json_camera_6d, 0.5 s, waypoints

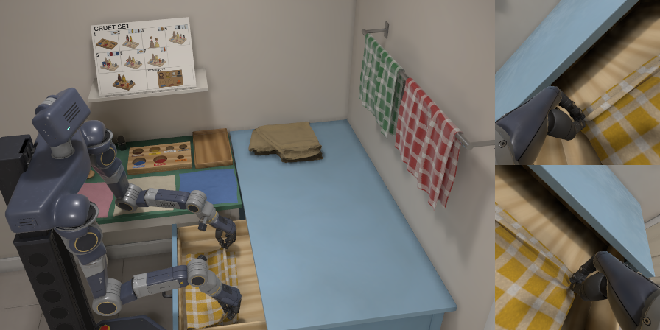R -69 503 1764, -9 84 54, 98 -3 21, 0, tips 16 42 124, 23 51 126, 8 51 127, -13 47 122, -27 49 110. L -86 319 2025, -3 82 57, -100 -1 -3, 0, tips 15 -37 124, 21 -50 125, 8 -48 125, -12 -47 122, -28 -49 109. Base. Camera 2117, -4 -82 -57
{"right": {"position": [-0.069, 0.503, 1.764], "rotation": [-0.192, -0.549, 0.814, 0.978, -0.035, 0.207], "gripper": 0.000, "thumb": [0.016, 0.042, 0.124], "index": [0.023, 0.051, 0.126], "middle": [0.008, 0.051, 0.127], "ring": [-0.013, 0.047, 0.122], "little": [-0.027, 0.049, 0.110]}, "left": {"position": [-0.086, 0.319, 2.025], "rotation": [0.019, 0.567, -0.823, -0.999, -0.012, -0.032], "gripper": 0.000, "thumb": [0.015, -0.037, 0.124], "index": [0.021, -0.050, 0.125], "middle": [0.008, -0.048, 0.125], "ring": [-0.012, -0.047, 0.122], "little": [-0.028, -0.049, 0.109]}, "base": [0.000, 0.000, 0.000]}

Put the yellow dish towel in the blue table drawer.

{"right": {"position": [-0.043, 0.522, 1.780], "rotation": [-0.153, -0.557, 0.816, 0.980, 0.019, 0.197], "gripper": 0.000, "thumb": [0.020, 0.078, 0.104], "index": [0.018, 0.027, 0.114], "middle": [0.005, 0.038, 0.120], "ring": [-0.013, 0.047, 0.122], "little": [-0.028, 0.050, 0.110]}, "left": {"position": [-0.054, 0.340, 2.042], "rotation": [0.043, 0.565, -0.824, -0.998, -0.011, -0.059], "gripper": 0.000, "thumb": [0.020, -0.073, 0.105], "index": [0.019, -0.027, 0.115], "middle": [0.005, -0.039, 0.120], "ring": [-0.012, -0.047, 0.122], "little": [-0.028, -0.050, 0.109]}, "base": [0.000, 0.000, 0.000]}
